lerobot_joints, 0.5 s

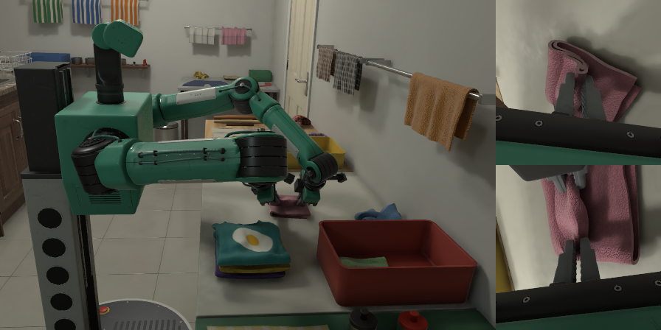R joints 104 27 -117 119 -133 38 130, 551 31 39, 44 53 -72, -7 -79 -61, 6. L joints 106 -9 -129 62 -68 99 57, 632 21 37, -10 61 -79, -7 -79 -60, 10. Torso joints 503. Base. Camera 315 -1192 610, 11 93 -34, 99 -10 3
{"right_j1.pos": 103.8, "right_j2.pos": 27.0, "right_j3.pos": -117.0, "right_j4.pos": 118.7, "right_j5.pos": -133.0, "right_j6.pos": 38.3, "right_j7.pos": 130.3, "right_grip.pos": 6, "left_j1.pos": 105.7, "left_j2.pos": -9.5, "left_j3.pos": -129.2, "left_j4.pos": 61.9, "left_j5.pos": -67.8, "left_j6.pos": 98.9, "left_j7.pos": 57.1, "left_grip.pos": 9, "t1.pos": 502.8, "forward.pos": 0.0, "left.pos": 0.0, "turn_left.pos": 0.0}

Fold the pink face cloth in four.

{"right_j1.pos": 104.9, "right_j2.pos": 26.4, "right_j3.pos": -116.8, "right_j4.pos": 119.0, "right_j5.pos": -131.6, "right_j6.pos": 39.6, "right_j7.pos": 130.2, "right_grip.pos": 26, "left_j1.pos": 106.5, "left_j2.pos": -8.7, "left_j3.pos": -128.5, "left_j4.pos": 62.7, "left_j5.pos": -67.5, "left_j6.pos": 98.5, "left_j7.pos": 57.1, "left_grip.pos": 28, "t1.pos": 502.8, "forward.pos": 0.0, "left.pos": 0.0, "turn_left.pos": 0.0}
